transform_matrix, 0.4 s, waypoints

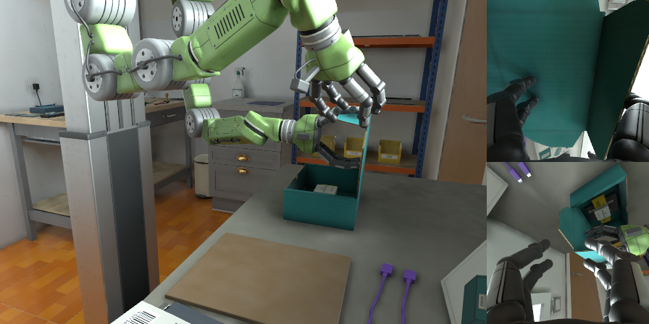R 625 -176 1110, 31 52 -79, -85 52 1, 51, tips 18 -34 146, 18 34 147, -18 34 146, -18 -34 147. L 628 -2 1029, 100 1 -2, 2 -1 100, 105, tips 19 64 145, 18 -57 147, -18 -57 147, -18 64 145. Base. Camera 682 -833 1189, -37 89 -27, 92 38 1
right matrix: -0.418 -0.852 0.314 0.625 -0.674 0.523 0.522 -0.176 -0.610 0.007 -0.793 1.110; gripper: 0.051; thumb: 0.018 -0.034 0.146; index: 0.018 0.034 0.147; middle: -0.018 0.034 0.146; ring: -0.018 -0.034 0.147
left matrix: -0.010 0.020 1.000 0.628 1.000 -0.005 0.010 -0.002 0.006 1.000 -0.020 1.029; gripper: 0.105; thumb: 0.019 0.064 0.145; index: 0.018 -0.057 0.147; middle: -0.018 -0.057 0.147; ring: -0.018 0.064 0.145
base: 0.000 0.000 0.000

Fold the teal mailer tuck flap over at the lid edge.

right matrix: -0.418 -0.852 0.314 0.625 -0.673 0.523 0.523 -0.177 -0.610 0.007 -0.793 1.110; thumb: 0.018 -0.033 0.147; ring: -0.018 -0.033 0.147
left matrix: -0.017 0.019 1.000 0.630 1.000 -0.001 0.017 -0.001 0.001 1.000 -0.019 1.027; gripper: 0.098; thumb: 0.019 0.057 0.146; index: 0.018 -0.054 0.147; middle: -0.018 -0.052 0.147; ring: -0.018 0.057 0.147
